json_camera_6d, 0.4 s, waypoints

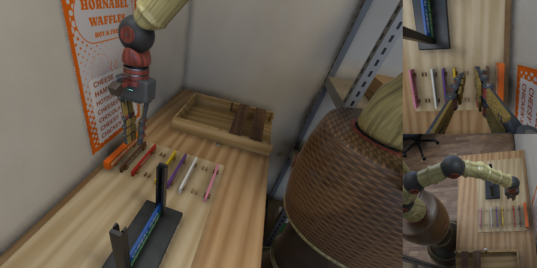R -194 9 629, -16 87 47, -95 -27 18, 19. Camera 574, 13 -81 -57
{"arm": {"position": [-0.194, 0.009, 0.629], "rotation": [-0.281, 0.414, -0.866, -0.947, -0.268, 0.180], "gripper": 0.019}}

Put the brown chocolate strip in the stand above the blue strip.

{"arm": {"position": [-0.247, 0.046, 0.783], "rotation": [-0.282, 0.418, -0.864, -0.945, -0.275, 0.175], "gripper": 0.019}}
